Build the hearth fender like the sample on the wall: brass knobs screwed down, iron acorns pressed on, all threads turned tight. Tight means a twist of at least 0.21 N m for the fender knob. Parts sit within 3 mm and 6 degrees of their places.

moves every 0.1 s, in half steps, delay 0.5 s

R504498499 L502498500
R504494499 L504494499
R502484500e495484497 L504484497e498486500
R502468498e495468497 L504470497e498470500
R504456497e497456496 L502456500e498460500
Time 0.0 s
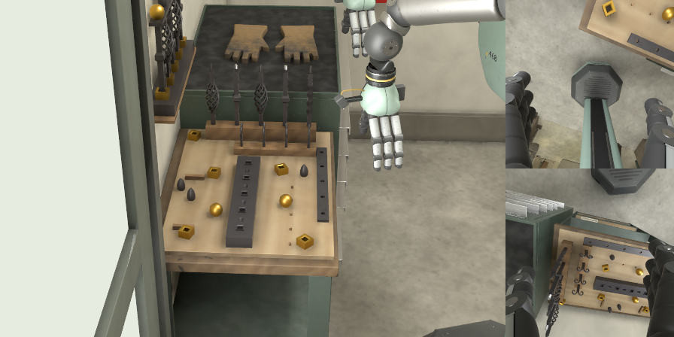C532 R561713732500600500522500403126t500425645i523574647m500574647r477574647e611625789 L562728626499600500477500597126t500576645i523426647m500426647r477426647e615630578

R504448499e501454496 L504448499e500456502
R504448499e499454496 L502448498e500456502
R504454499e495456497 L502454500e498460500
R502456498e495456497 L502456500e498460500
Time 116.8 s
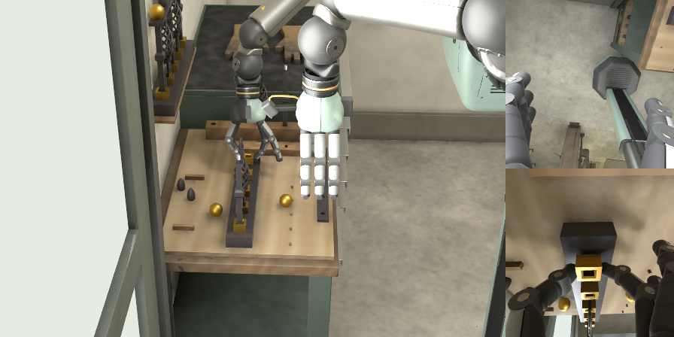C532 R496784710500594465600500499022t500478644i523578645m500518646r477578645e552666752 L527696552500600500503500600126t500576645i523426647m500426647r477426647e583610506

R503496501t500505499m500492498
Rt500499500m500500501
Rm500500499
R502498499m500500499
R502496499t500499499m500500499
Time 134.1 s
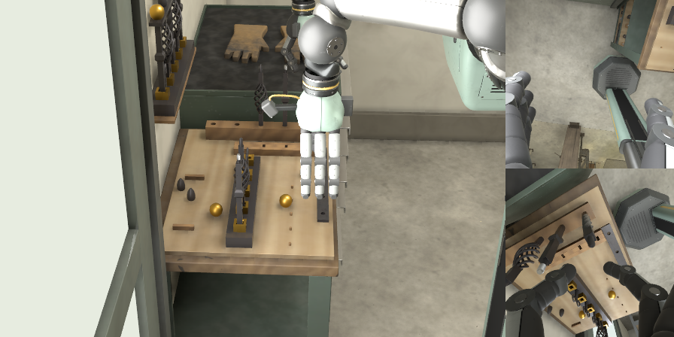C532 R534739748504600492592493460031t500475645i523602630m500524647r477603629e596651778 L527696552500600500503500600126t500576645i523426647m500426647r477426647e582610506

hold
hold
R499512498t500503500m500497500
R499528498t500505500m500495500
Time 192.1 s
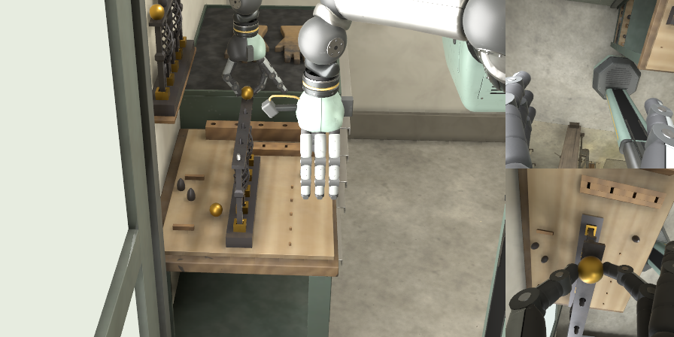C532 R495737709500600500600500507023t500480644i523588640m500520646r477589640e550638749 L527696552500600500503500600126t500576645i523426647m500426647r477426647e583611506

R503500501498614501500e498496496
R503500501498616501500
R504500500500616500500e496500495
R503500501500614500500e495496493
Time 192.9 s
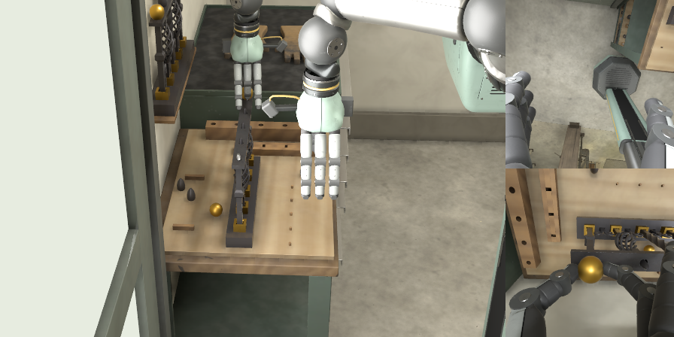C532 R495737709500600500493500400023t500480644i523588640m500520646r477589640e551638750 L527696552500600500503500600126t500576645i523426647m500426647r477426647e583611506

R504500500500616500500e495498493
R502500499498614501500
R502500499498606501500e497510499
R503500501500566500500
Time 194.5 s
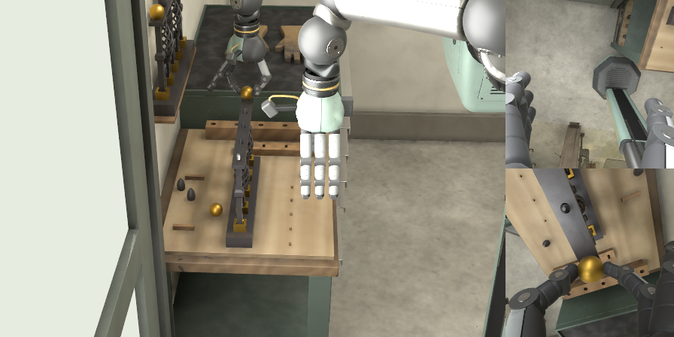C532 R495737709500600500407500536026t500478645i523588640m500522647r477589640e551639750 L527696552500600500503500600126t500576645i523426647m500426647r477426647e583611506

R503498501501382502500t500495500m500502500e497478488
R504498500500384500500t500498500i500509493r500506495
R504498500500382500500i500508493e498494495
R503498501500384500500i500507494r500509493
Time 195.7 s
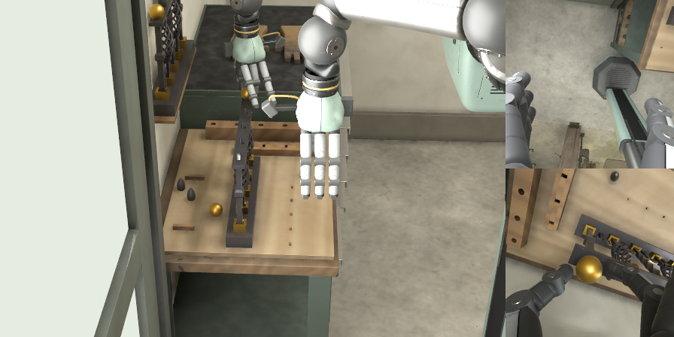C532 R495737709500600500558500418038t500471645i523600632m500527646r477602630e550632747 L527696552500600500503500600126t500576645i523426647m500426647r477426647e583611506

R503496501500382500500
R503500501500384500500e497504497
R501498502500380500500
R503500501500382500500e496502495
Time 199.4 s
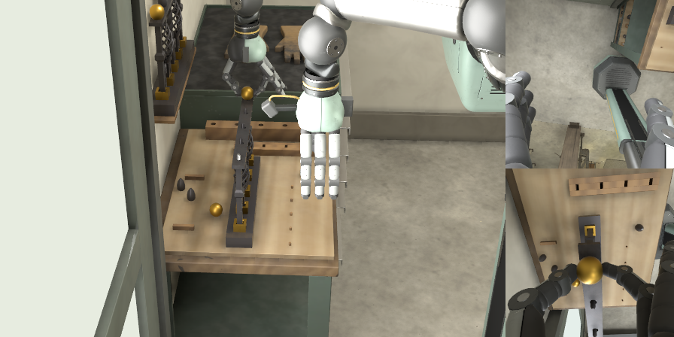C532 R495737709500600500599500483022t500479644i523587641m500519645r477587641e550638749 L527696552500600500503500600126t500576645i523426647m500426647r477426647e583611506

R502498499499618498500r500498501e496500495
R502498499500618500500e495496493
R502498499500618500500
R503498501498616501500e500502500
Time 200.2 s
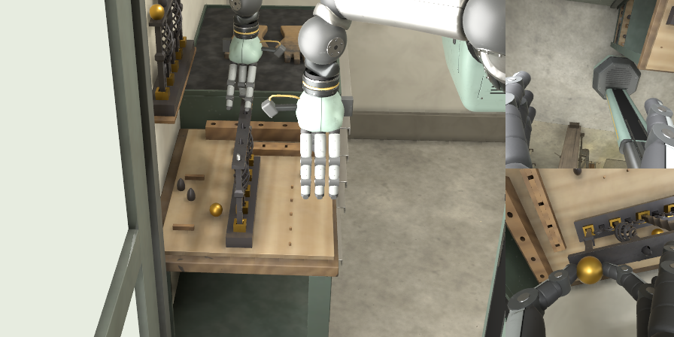C532 R495737708500600501456501410022t500479644i523587641m500519645r477582644e550639749 L527696552500600500503500600126t500576645i523426647m500426647r477426647e583610506

R503498501500610500500e497506499
R503498501500568500500
hold
R503498501498504501500
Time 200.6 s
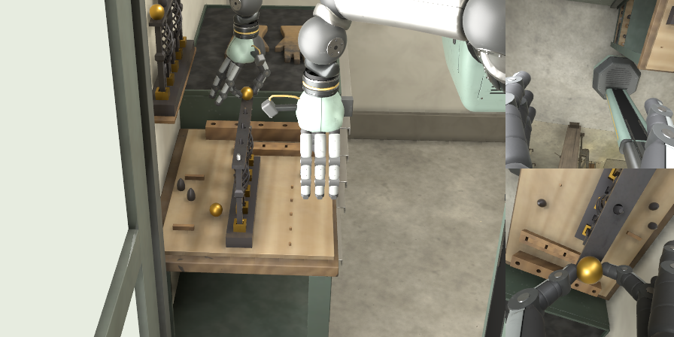C532 R495737709500600500406500466022t500479644i523587641m500519645r477582644e550639749 L527696552500600500503500600126t500576645i523426647m500426647r477426647e583611506

hold
hold
R503496501500498500500t500522491i500501499m500467484r500499500
R503496501500496500500t500508497i500501500m500488496
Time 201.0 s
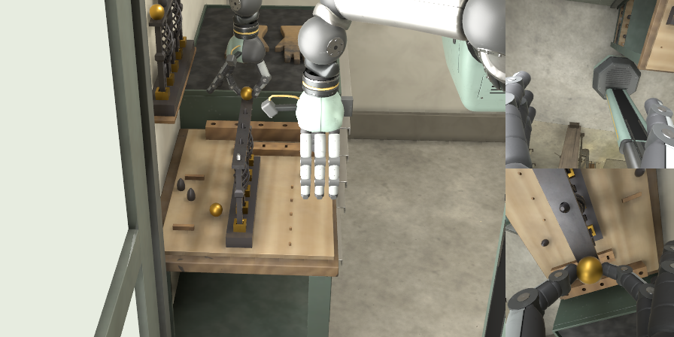C532 R495738709500600501407500537022t500479644i523587641m500519645r477582644e550639749 L527696552500600500503500600126t500576645i523426647m500426647r477426647e583610506

R502496499501494502500t500499500m500500501r500501500
R502496499501486502500i500501499m500500499r500501500
R504496500500448500500m500500499
R504498500502406499500t500500499i500499501m500500499e496484491
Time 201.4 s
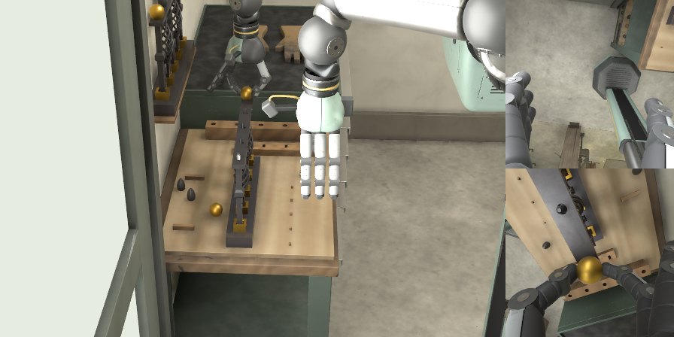C532 R495738709500600500408500539022t500479644i523587641m500519645r477582644e550640750 L527696552500600500503500600126t500576645i523426647m500426647r477426647e583610506

R503498501502386499500t500498500i500498502m500502500
R502498499500382500500t500496500i500499501m500503500e494480487
R504500500500382500500i500501500
R503500501500382500500t500498500m500501500e498480490
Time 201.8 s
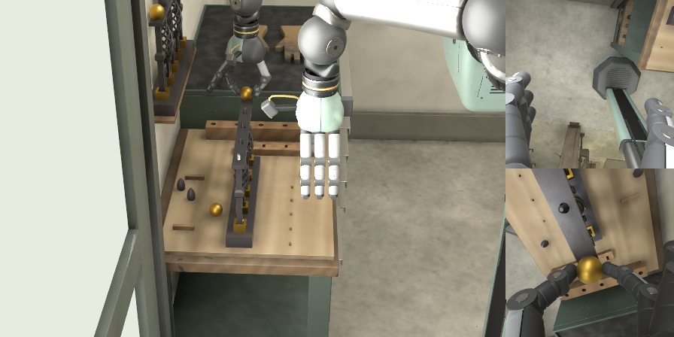C532 R494737709499600500406499534027t500477644i523587641m500521646r477582644e551639750 L527696552500600500503500600126t500576645i523426647m500426647r477426647e583610506

R503498501500384500500i500506496m500501500r500508495
R502498499500384500500t500499500i500510493m500501500r500514491e498494496
R503498501501382502500i500507495m500502501r500515490
R505500502500382500500t500499501i500509492r500511492e497504499
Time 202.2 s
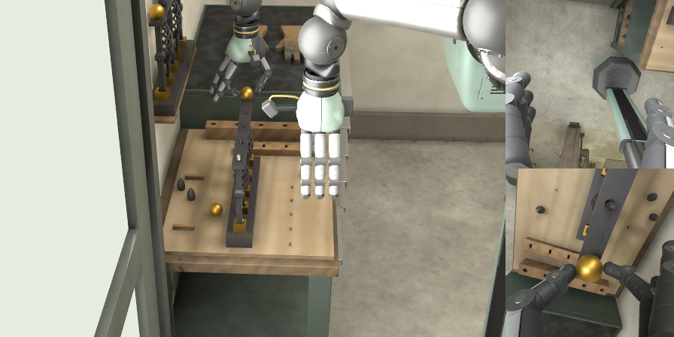C532 R495737708500600500415500448032t500474644i523586642m500524646r477582644e550635748 L527696552500600500503500600126t500576645i523426647m500426647r477426647e583610506

R503498501500382500500t500499501i500508493r500508493
R503500501500384500500e497504497
R502498499501382502500i500505496r500504497
R505498502501382502500e498498496
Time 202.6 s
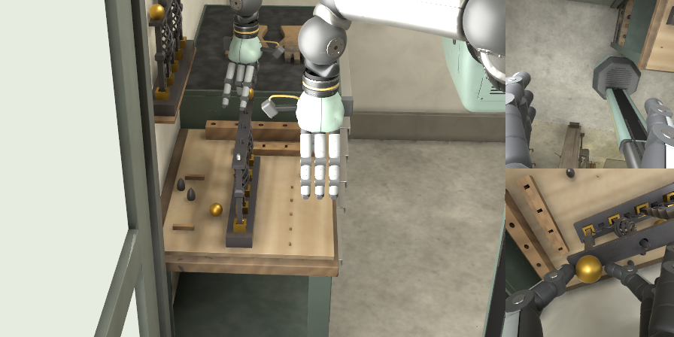C532 R495737708500600500474500403034t500473644i523591639m500525646r477588640e550632747 L527696552500600500503500600126t500576645i523426647m500426647r477426647e583611506

R503496501500382500500e497506499
R503498503500384500500
R503500501500384500500e497502497
R502498499501382502500
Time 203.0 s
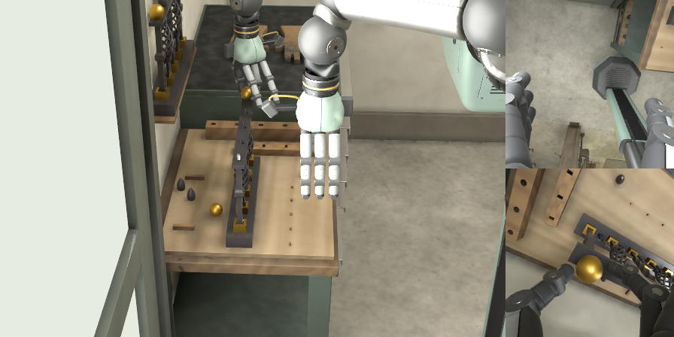C532 R495737709500600500566500425037t500472645i523601630m500527647r477601630e550632747 L527696552500600500503500600126t500576645i523426647m500426647r477426647e583611506

R503500501501380502500e496500495
R503498501500382500500e497504497
R503498501500384500500e497506497
R501498502500384500500e497506499
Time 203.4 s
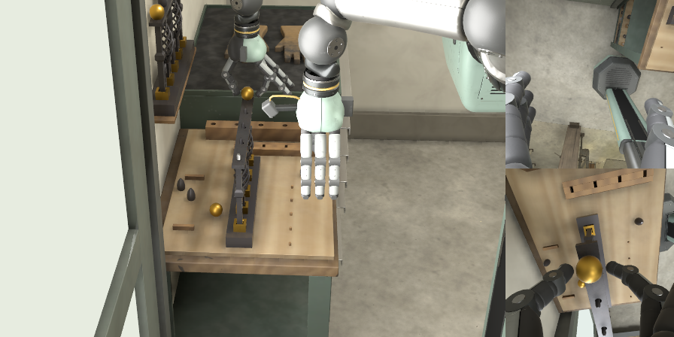C532 R495737709500600500600500493037t500472645i523603629m500527647r477603629e550632747 L527696552500600500503500600126t500576645i523426647m500426647r477426647e583611506

R501498502501384502500
R503500501501382502500e496500495
R502498499500382500500
R503500501500390500500
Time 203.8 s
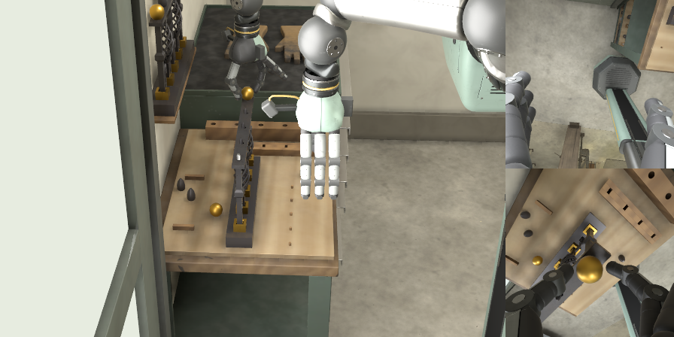C532 R495737709500600500560500580037t500472645i523603629m500527647r477602629e550632747 L527696552500600500503500600126t500576645i523426647m500426647r477426647e583611506

R503498501500432500500
R504498500500474500500
R502498499
hold
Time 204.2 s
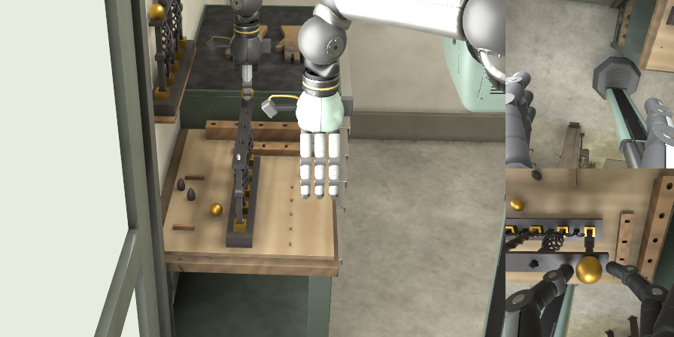C532 R495737709500600500488500599037t500472645i523603629m500527647r477602629e550632747 L527696552500600500503500600126t500576645i523426647m500426647r477426647e583611506

Rt500502500m500498500
R503498501500504500500t500505500m500495500
R503498501500506500500t500506500m500495500
R503498501500506500500t500505500m500495500
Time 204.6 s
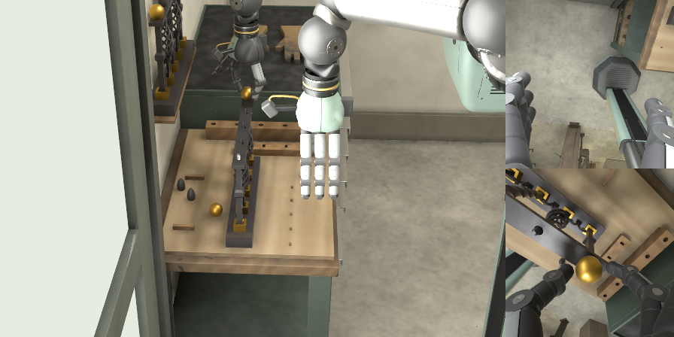C532 R495737709500600500439500580037t500472645i523603629m500527647r477602629e550630746 L527696552500600500503500600126t500576645i523426647m500426647r477426647e583611506

R503498501500506500500t500505500m500495500
R503500501500506500500t500501500m500494500
R503500501500512500500t500511496i500498501m500483494r500498501
R503500501500550500500t500523490i500495504m500468483r500495504
R503500501500594500500t500532484i500494505m500457473r500494505
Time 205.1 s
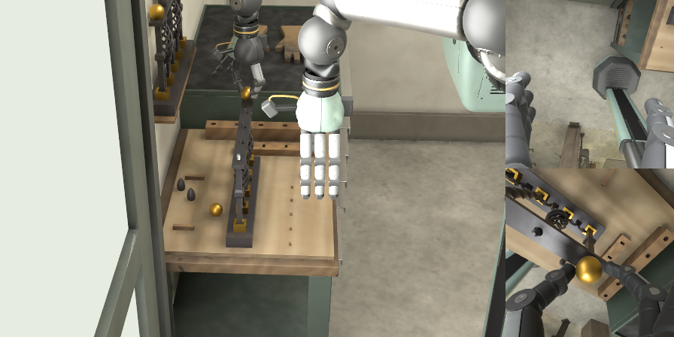C532 R495737709500600500442500581029t500476645i523603629m500523647r477602629e550631746 L527696552500600500503500600126t500576645i523426647m500426647r477426647e583611506

R503498501500614500500i500494505m500458474r500494505
R503498501501618502500i500494505m500457474r500494505
R502498499501618502500i500493505r500493505
R502498499500616500500i500493504m500457473r500493504
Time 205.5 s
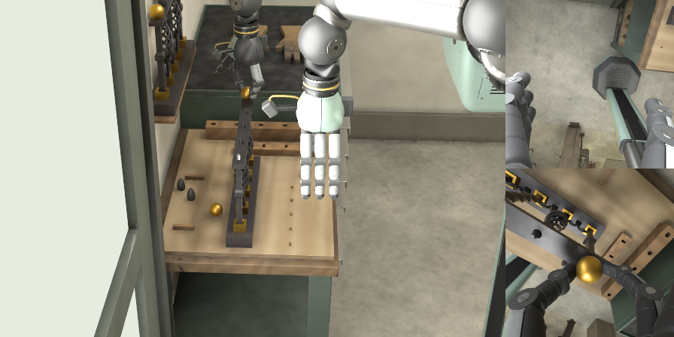C532 R495737709500600500446500584025t500477645i523602630m500520647r477602630e550631746 L527696552500600500503500600126t500576645i523426647m500426647r477426647e583611506

R502498499500618500500i500493504r500493504e499512503
R504498498500616500500i500493504r500493504e496502495
R504498498500616500500i500493504r500493504e495498493
R502498499500618500500i500493504r500493504
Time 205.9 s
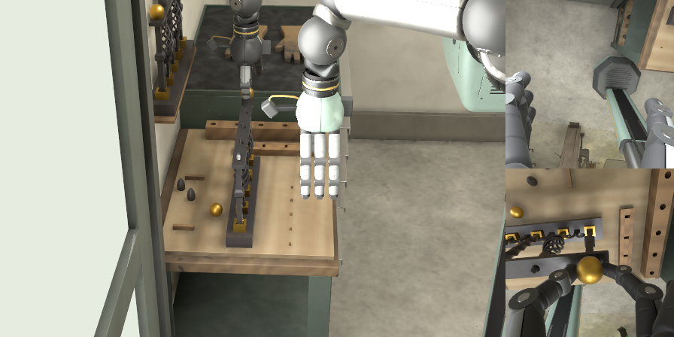C532 R495738709500600500521500598022t500479644i523595635m500519646r477595636e550636748 L527696552500600500503500600126t500576645i523426647m500426647r477426647e583611506

R502498499500616500500i500493503r500494503e496498495
R503498501498618501500
R502498499498616501500e496502495
R502498499499618498500e494496492
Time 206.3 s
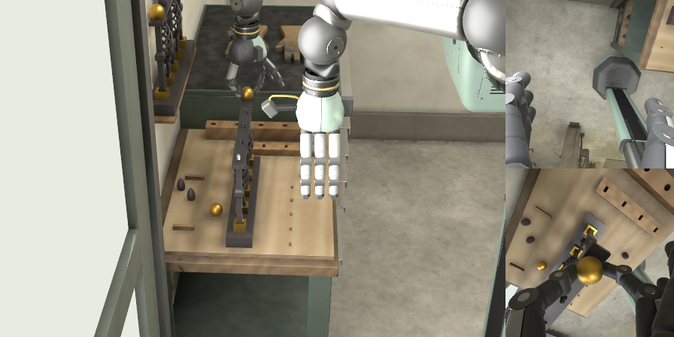C532 R495738709500600500593500537022t500479644i523586641m500519646r477585641e550639749 L527696552500600500503500600126t500576645i523426647m500426647r477426647e583611506

R502498499499616498500
R502498499500616500500e498494496
R503498501500618500500
R502496499500616500500e497506499
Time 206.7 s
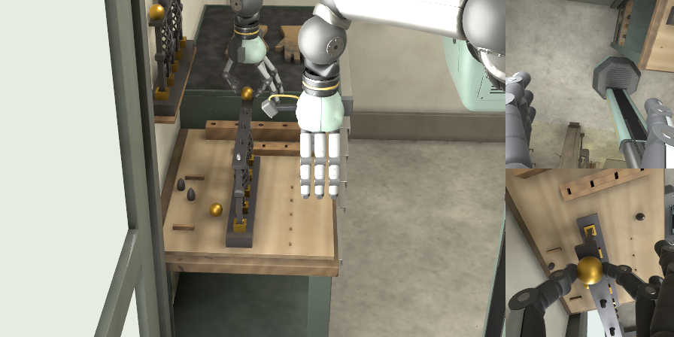C532 R495738709500600500593501462022t500479644i523578645m500519646r477579645e550639750 L527696552500600500503500600126t500576645i523426647m500426647r477426647e583610506

R503498501498618501500e496500495
R503498501498618501500
R502498499498618501500e496502495
R502498499498618501500e498494496
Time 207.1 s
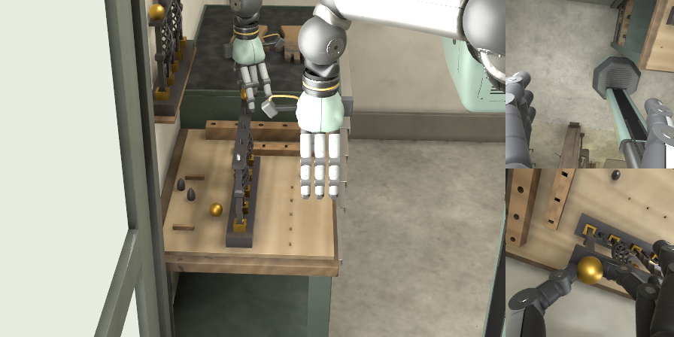C532 R495738709500600500530500405022t500479644i523577645m500519646r477579645e550638749 L527696552500600500503500600126t500576645i523426647m500426647r477426647e583611506

R503498501498616501500
R503498501500618500500e496502495
R501498502500620500500e495498493
R502498499498610501500
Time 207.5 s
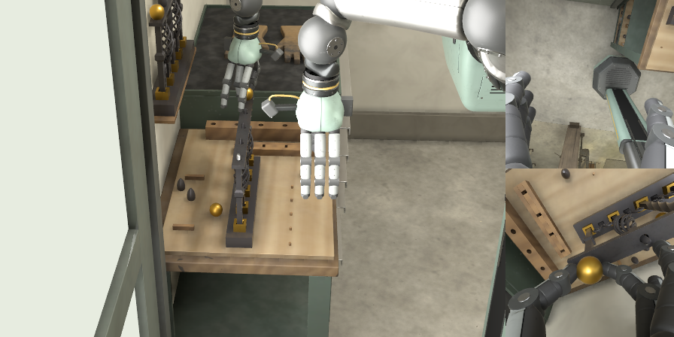C532 R495738709500600501447500416022t500479644i523577645m500519646r477579645e550639749 L527696552500600500503500600126t500576645i523426647m500426647r477426647e583610506

R503498501498568501500
hold
hold
hold
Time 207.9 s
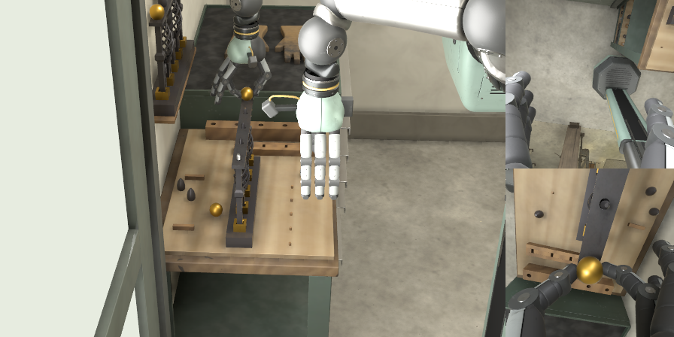C532 R495738709500600501401500487022t500479644i523577645m500519646r477579645e550639749 L527696552500600500503500600126t500576645i523426647m500426647r477426647e583611506

hold
hold
R502496499
hold
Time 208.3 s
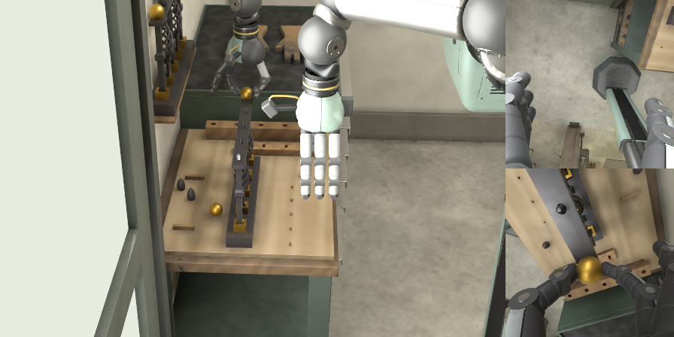C532 R495738709500600500408500539022t500479644i523577645m500519646r477579645e550640750 L527696552500600500503500600126t500576645i523426647m500426647r477426647e583611506

hold
Rt500516494m500476489
R502494499501496502500t500501500m500499500
R502494499501494502500t500499500m500501500
R503496501500486500500
R504498500500448500500t500499499m500499499e497488493
R504498500500408500500i500502499m500500499r500502499
R504498500500386500500t500495500i500503499m500504500r500503499
R503500501500382500500t500494500i500514493m500506500r500513493e494480487
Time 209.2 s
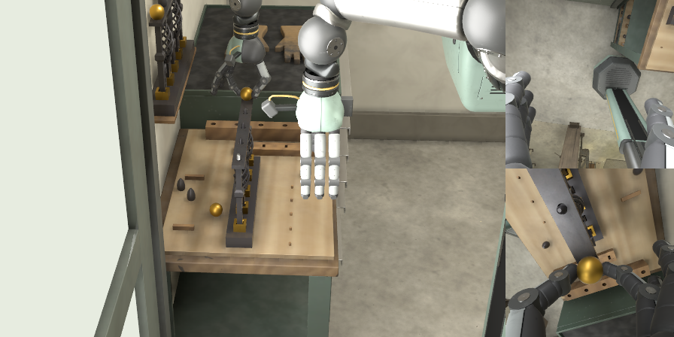C532 R495738709500600500407500538024t500479644i523577645m500521647r477579645e550640750 L527696552500600500503500600126t500576645i523426647m500426647r477426647e583611506

R503500501500382500500i500517491m500505500r500514492
R503498501501382502500t500498501i500516490m500502500r500516489
R504498500501382502500i500510492
R504498500500382500500r500508493
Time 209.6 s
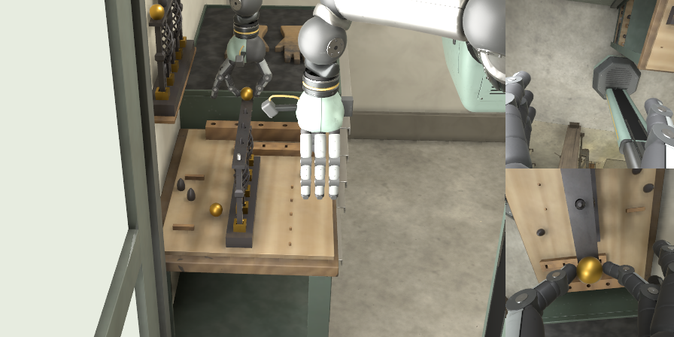C532 R495737708500600500400500490029t500476644i523578644m500523647r477579645e550637749 L527696552500600500503500600126t500576645i523426647m500426647r477426647e583611506

R504498500500382500500i500504496r500505496
R503498501501382502500i500503498r500504497e497504497
R503500501501380502500
R503500501500382500500i500504497e494508496
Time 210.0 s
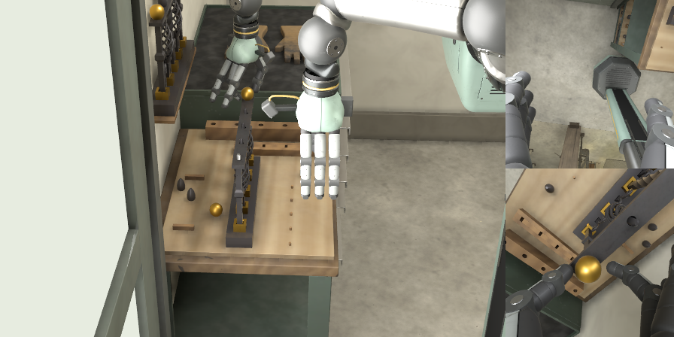C532 R495737708500600500444500417039t500471645i523597635m500528647r477595635e550633747 L527696552500600500503500600126t500576645i523426647m500426647r477426647e583611506

R503498501502382499500i500504496
R503500503501384502500e496500495
R503498501501382502500i500504497e497506499
R505498502500382500500
